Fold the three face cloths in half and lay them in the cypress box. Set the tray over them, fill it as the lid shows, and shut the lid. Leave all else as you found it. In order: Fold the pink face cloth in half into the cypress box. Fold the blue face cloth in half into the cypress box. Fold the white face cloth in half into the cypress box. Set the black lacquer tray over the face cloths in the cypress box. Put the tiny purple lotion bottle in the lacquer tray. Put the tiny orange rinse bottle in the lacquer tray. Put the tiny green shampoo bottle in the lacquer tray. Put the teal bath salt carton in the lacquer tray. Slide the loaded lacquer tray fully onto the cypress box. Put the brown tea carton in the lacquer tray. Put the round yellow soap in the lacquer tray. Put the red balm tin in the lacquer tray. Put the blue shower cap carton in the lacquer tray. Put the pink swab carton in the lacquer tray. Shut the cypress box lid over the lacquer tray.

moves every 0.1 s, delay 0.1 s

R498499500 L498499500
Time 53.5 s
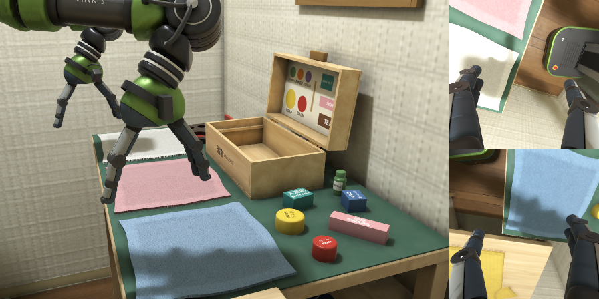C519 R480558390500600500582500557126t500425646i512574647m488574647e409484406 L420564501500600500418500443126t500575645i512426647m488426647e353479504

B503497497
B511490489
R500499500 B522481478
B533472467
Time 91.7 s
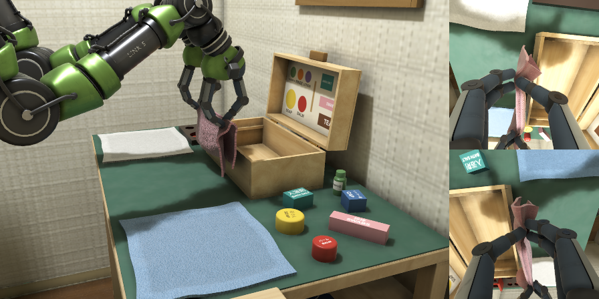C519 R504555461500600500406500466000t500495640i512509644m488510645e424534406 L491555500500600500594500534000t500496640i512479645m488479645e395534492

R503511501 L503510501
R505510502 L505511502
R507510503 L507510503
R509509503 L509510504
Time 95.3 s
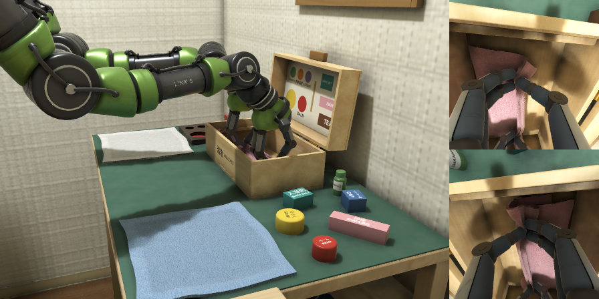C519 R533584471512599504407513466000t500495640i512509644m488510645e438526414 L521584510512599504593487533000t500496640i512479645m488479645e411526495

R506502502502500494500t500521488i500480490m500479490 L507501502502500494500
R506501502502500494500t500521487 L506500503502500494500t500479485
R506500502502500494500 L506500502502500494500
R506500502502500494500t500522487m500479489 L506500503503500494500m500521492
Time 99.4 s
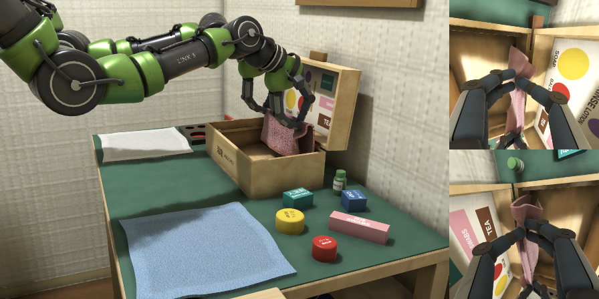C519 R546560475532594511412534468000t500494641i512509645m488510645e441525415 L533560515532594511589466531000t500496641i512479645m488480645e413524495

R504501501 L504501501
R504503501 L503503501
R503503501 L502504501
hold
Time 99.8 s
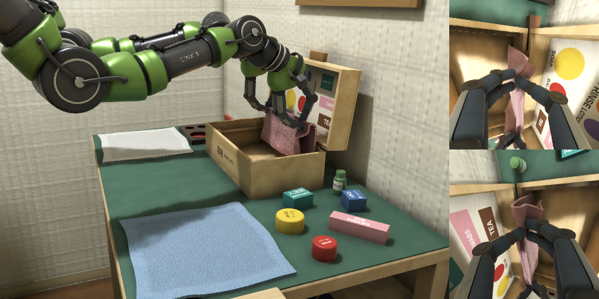C519 R547560476532594511412534468000t500494641i512509645m488510645e442524416 L535560515532594511589466531000t500496641i512479645m488480645e415523495

R500502500
R499500500
hold
hold
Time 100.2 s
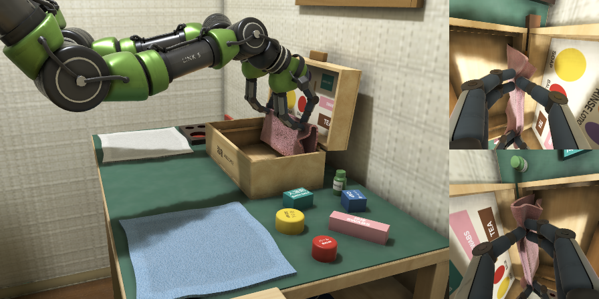C519 R548561476532594511412534468000t500494641i512509645m488510645e442524416 L535560515532594511588466531000t500496641i512479645m488480645e415523496

hold
hold
hold
R498500499 L498500499500500501500
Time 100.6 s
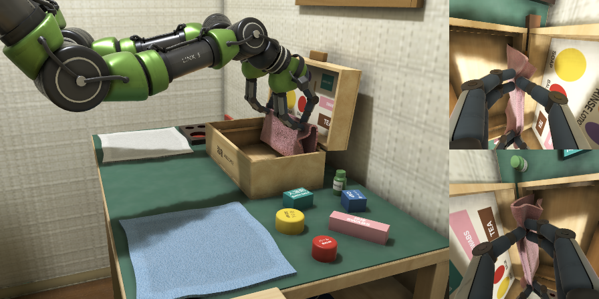C519 R548561476532594511412534468000t500494641i512509645m488510645e442524416 L535561515532594511588466531000t500496641i512479645m488480645e415523496

R496501498500500501500 L496502499
R494503498500500502500 L494503498500500502500
R493503497 L493503498
R492504497499500502500 L493503497499500502500
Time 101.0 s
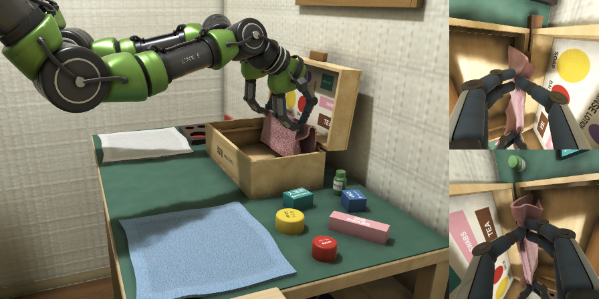C519 R547562476531594511411533468000t500494641i512509645m488510645e442524416 L534561515531594511589467532000t500496641i512479645m488480645e415523495

R492504497499500502500 L492504497499500502500
R491504497499500503500 L491505497499500503500
R491505497499500503500 L491505497499500503500
R491505497499500503500 L491505497499500503500
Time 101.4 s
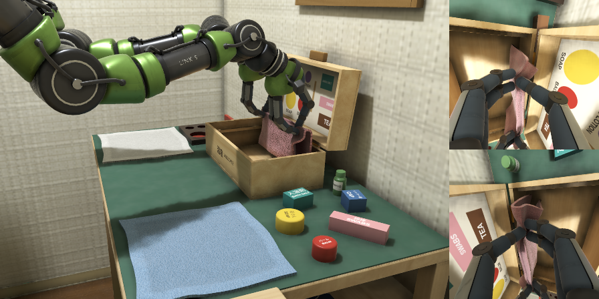C519 R544563475529595510410530468000t500494641i512509645m488510645e441525415 L532563514529595510590470532000t500496641i512479645m488480645e414524495

R491506496499500503500 L491505497499500503500
R490506496499500503500 L491506497499500503500
R490507496499500504500 L490506497499500504500
R490507496498500504500 L490507497499500504500
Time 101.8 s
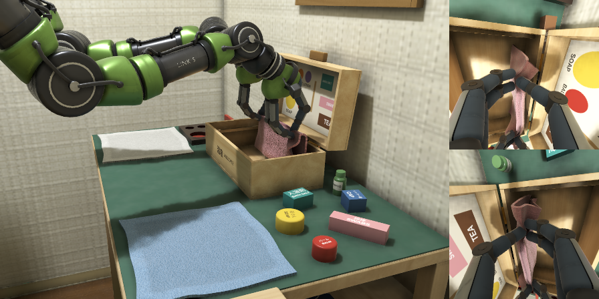C519 R542565474525596509409527467000t500494641i512509645m488510645e440525415 L529565513525596509591473532000t500496641i512479645m488480645e413525495

R491507496498500504500 L490507497498500504500
R490507496498500505500 L490508496498500505500
R490507496498500505500 L490508497498500506500
R490508497498500506500 L490508497498500506500
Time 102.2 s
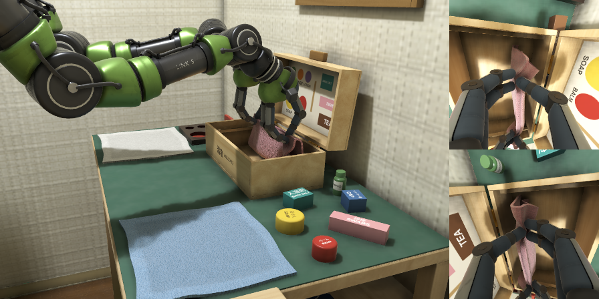C519 R539568473521598508408522467000t500495641i512509645m488510645e439526415 L527567512521598507592478533000t500496641i512479645m488480645e413525495

R490508496498500506500 L490508497498500506500
R490509497498500506500 L490509497498500506500
R490509496497500506500 L490509496498500506500
R491509496497500507500 L490509496498500507500
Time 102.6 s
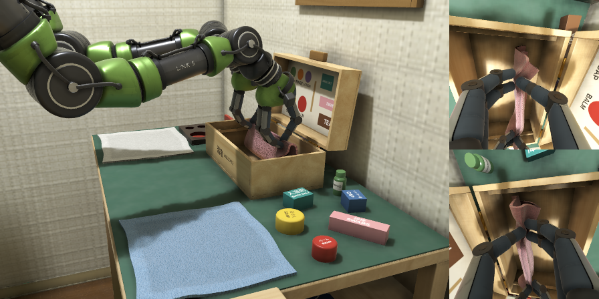C519 R536571472515599505407516466000t500495641i512509645m488510645e439526415 L524570511514599505593485533000t500496641i512479645m488479645e413525495

R491509497497500507500 L491509497497500507500
R491509497498500507500 L491509497497500507500
R492509497498500506500 L492508498497500506500
R492508497498500506500 L492508497498500506500
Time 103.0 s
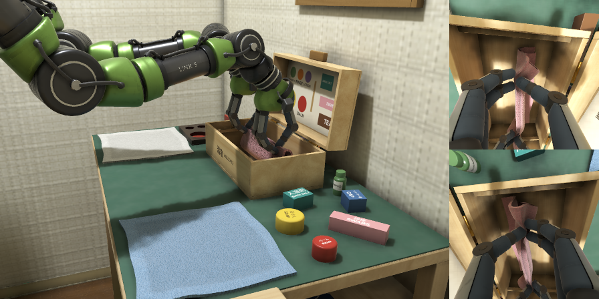C519 R533574471507600503406508466000t500495641i512509645m488510645e440525415 L521573510507600502594492533000t500496641i512479645m488479645e414524495

R493507497498500506500i500479489m500478489 L493508498498500506500
R494507497498500506500 L493507498498500506500
R494507497497500507500 L494507498498500506500
R494507498497500507500 L494507498498500507500
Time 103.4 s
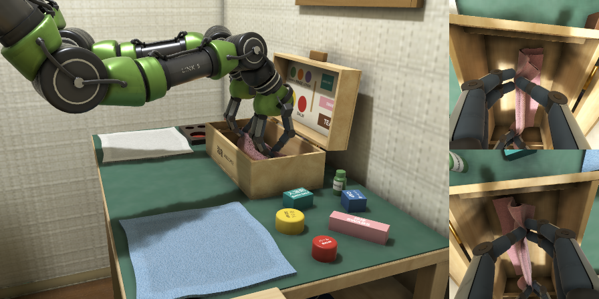C519 R531577470501600501406501466000t500495641i512509645m488510645e442524416 L519576510501600500594499533000t500496641i512479645m488479645e415523495

R494507498497500506500 L495507498498500506500
R494507498498500506500 L495507498498500506500
R495506498498500506500 L495507498498500506500
R496506498498500506500 L495506499498500506500
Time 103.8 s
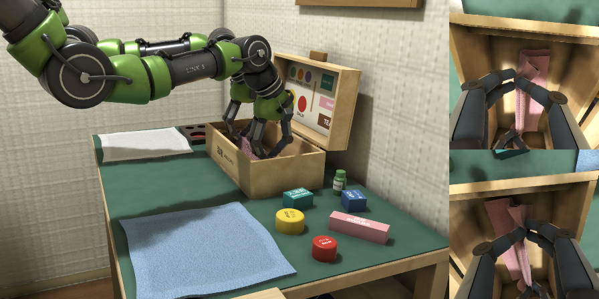C519 R529579470494600498406493466000t500495641i512509645m488510645e444523417 L517579509494600498594506533000t500496640i512478645m488479645e417522496

R496506498498500506500 L495505499498500506500
R496507498498500505500 L496505499498500505500
R496506499498500505500 L496506499498500505500
R496505499498500505500 L496506499498500505500m500522492
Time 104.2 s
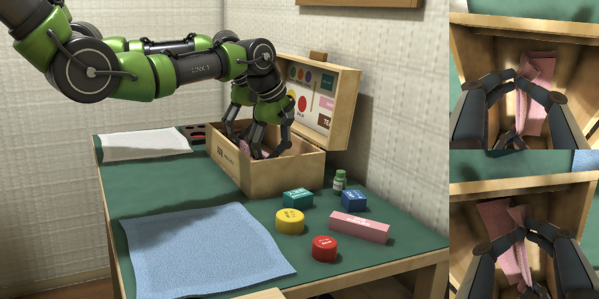C519 R528581469488599496407487466000t500495641i512509645m488510645e446521418 L516581509488599496593513533000t500495640i512478645m488479645e420520496

R496505499498500505500 L496505499498500505500
R497505498498500504500 L496504499498500505500
R497505498499500504500 L496504499498500504500
R497504499499500504500 L497504499499500504500
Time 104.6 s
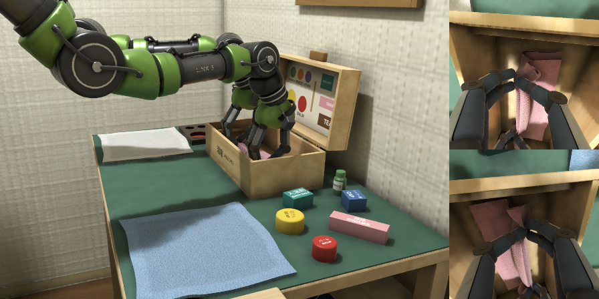C519 R527583469483598493408481467000t500495641i512509645m488510646e448519419 L515583508482598494593519533000t500495640i512478645m488479645e422518497

R497504499499500504500 L497504499499500504500
R497503499499500504500 L498503499499500503500
R498503499499500503500 L497503499499500503500
R498501499499500502500
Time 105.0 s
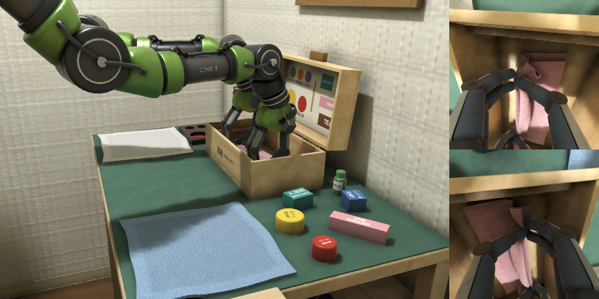C519 R527585469478597493408477467000t500495641i512509645m488510646e450517420 L515584508479597493592523533000t500495640i512478645m488479645e424516497

hold
hold
R499499499 L499499500
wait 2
R499498499 L498498500t500480486
R497497499t500512493i500487493m500486493 L497497499t500491493i500517495m500516495
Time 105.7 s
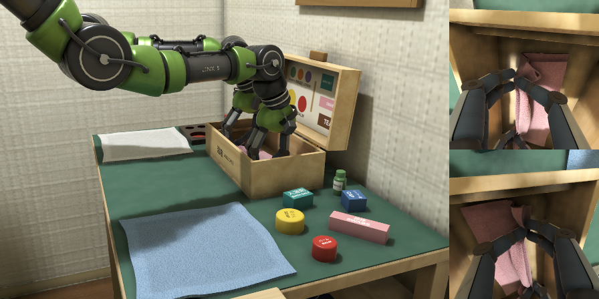C519 R526585469477597492409476467000t500495641i512509645m488510646e451516421 L514585508477597492591524533000t500495640i512478645m488479645e425515497

R496495499t500494501i500503499m500502498 L496496499t500513502i500505499m500505499
R496495498t500480504i500515501m500514501 L496495499t500529505i500497501m500496501
R496494498t500477505i500516501m500516501 L496494499t500530505i500494501m500494501
R496493498i500514502 L496493498t500523503
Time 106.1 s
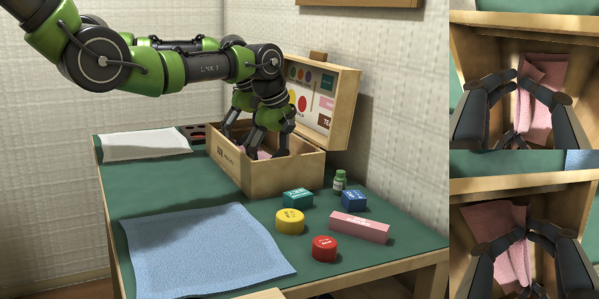C519 R526584468477597492409476467006t500489642i512513645m488513645e450517420 L514584508477597492591524533008t500507642i512481645m488482645e424516497

R496493499500500499500t500493501i500506501m500506501 L496493498500500499500t500509501i500497501
R496493499t500499500 L496493498t500502500
R497493499 L496493499t500499500
R497493499500500499500 L497493499
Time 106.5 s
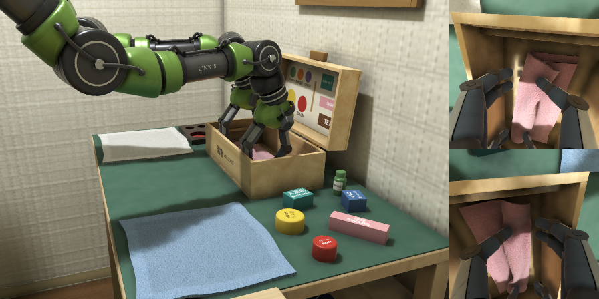C519 R525582468478597492409476467035t500473645i512526647m488526647e448519419 L513582508478597492592523533035t500527645i512475647m488475646e422517497

R497493499 L497493499500500499500
R497494499 L498494499
hold
Ri500501500m500501500
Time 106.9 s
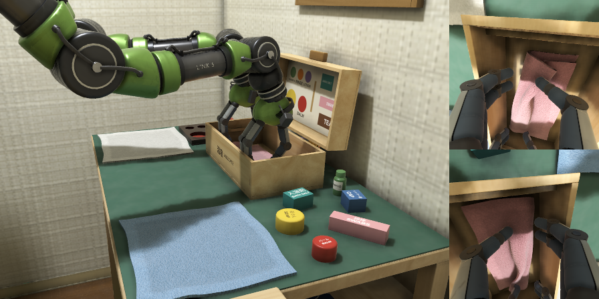C519 R525581468478597492408477467034t500473645i512524647m488524647e448519419 L512580507479597492592523533035t500527645i512475647m488475646e422518497

L498498500
Ri500502500
Rm500502500
Rm500503500
R498498500501500499500t500496500i500507500m500507500 L499498499t500504500i500496500m500495500
R498494500t500495500i500510500m500510500 L499495499501500499500t500505500i500495500
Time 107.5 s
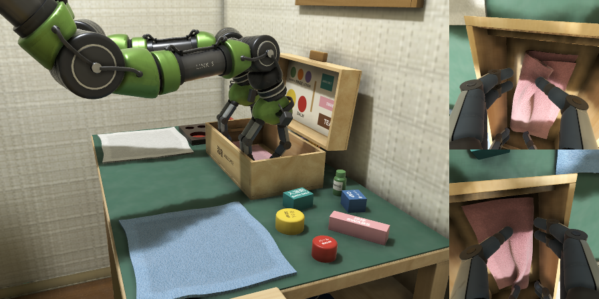C519 R524580468478597492408477467034t500473645i512524646m488524646e447519419 L512580507479597492592523533035t500527645i512475647m488475646e421518497

R498491499501500498500i500510500m500510500 L498491499m500495500
R498486499501500498500i500509500m500509500 L497487499501500498500
R497483499501500497500 L496483499501500497500
R496480499501500497500 L495480498501500496500
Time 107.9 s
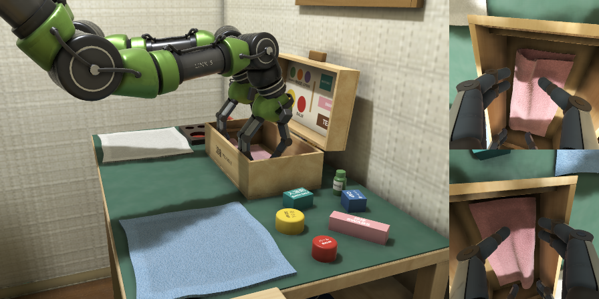C519 R525578468480598493408479467045t500469645i512531646m488531646e447520418 L512578507480598493592521533044t500531645i512470647m488470646e421519497

R496478499501500496500i500501500m500502500 L494478498501500496500
R497477499502500496500i500496500m500497500 L493478498502500496500
R497477499502500495500m500496500 L493477497502500496500
R495477498502500495500m500496500 L492477497502500495500
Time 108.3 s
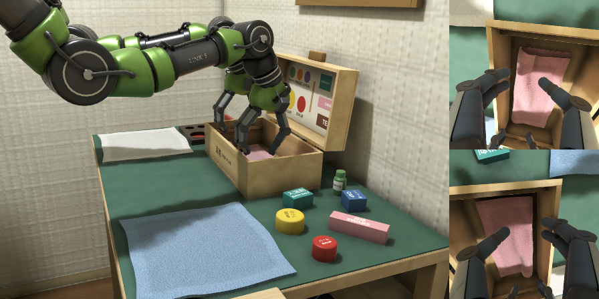C519 R524572468484598494407483467049t500468645i512534646m488535646e444522417 L511572507484599494593517533045t500532645i512470647m488469646e417522496

R493477497502500495500i500498500 L490477496502500495500
R491477496502500494500 L488477496502500494500
R488479495502500494500 L485479495502500494500
R485480495502500494500 L485480495502500494500
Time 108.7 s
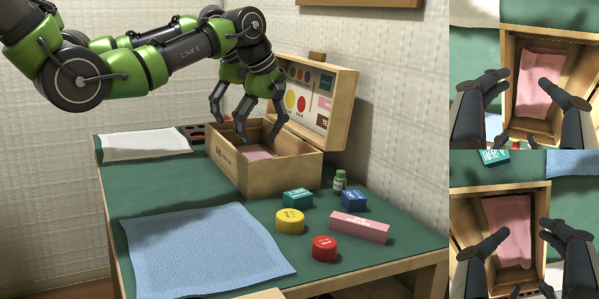C519 R522565467489599496407488466045t500468645i512531646m488531646e441524416 L508565506489599496594511533045t500532645i512470647m488469646e413525495

R484482494502500494500 L484482494502500494500
R483483494502500495500 L484483494502500495500
R483486494502500495500 L484485494502500495500
R485488495 L485488495
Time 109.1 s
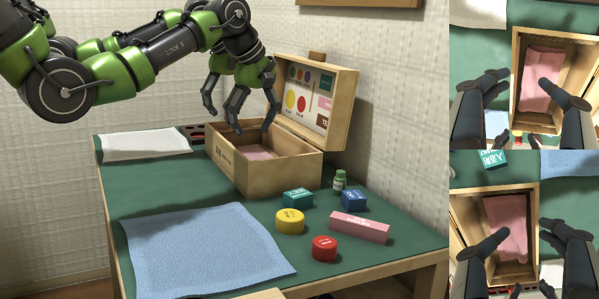C519 R518560466496600498406495466045t500468645i512531646m488531646e436528413 L504559504496600498594504534045t500532645i512470647m488469646e407528494

R487491495501500497500 L487490496501500497500
R491493497 L491494497
hold
L498498499
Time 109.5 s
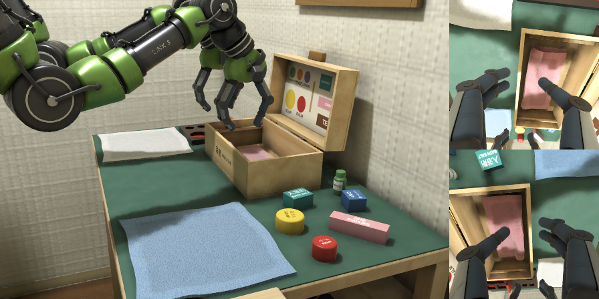C519 R514557464499600500406499466045t500468645i512531646m488531646e432530411 L500556503500600500594500534045t500532645i512470647m488469646e403531493

hold
hold
R499499499 B500496500
B500486500
B500471501
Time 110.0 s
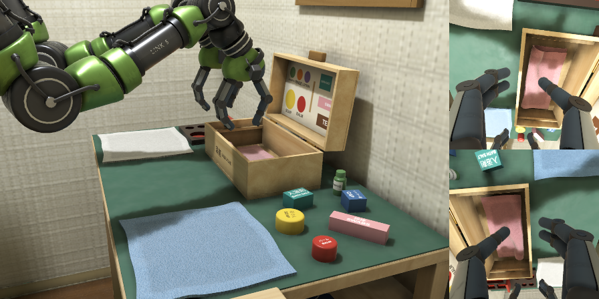C519 R514556464499600500406499466045t500468645i512531646m488531646e432531410 L500556503500600500594500534045t500532645i512470647m488469646e403531492

B500457502
B500446502
B500440501
B500440501
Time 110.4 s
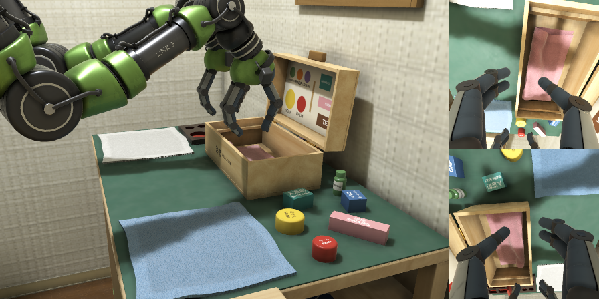C519 R519556450500600500406499466045t500468645i512531646m488531646e437531396 L505556489500600499594500534045t500532645i512470647m488469646e408531478

B501445502
B501455502
B500467501
B500483500
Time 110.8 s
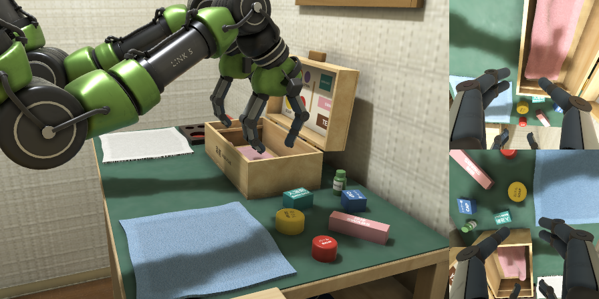C519 R527556427499600500406499465045t500468645i512531646m488531646e445531374 L513556466500600500594500534045t500532645i512470647m488469646e416531456

hold
hold
hold
hold
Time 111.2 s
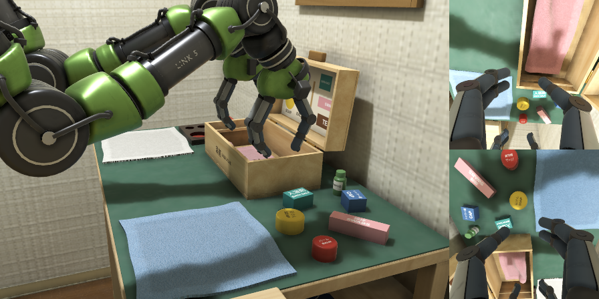C519 R528556424499600500406499465045t500468645i512531646m488531646e447531371 L514556463500600500594500534045t500532645i512470647m488469646e417531452

hold
hold
hold
hold
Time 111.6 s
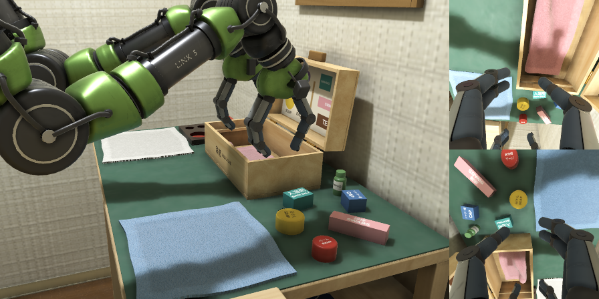C519 R529556424499600500406499465045t500468645i512531646m488531646e447531371 L514556463500600500594500534045t500532645i512470647m488469646e417531452

hold
R498499499 L498499499
R498499497 L498499497
R496499494500501500500 L496499494
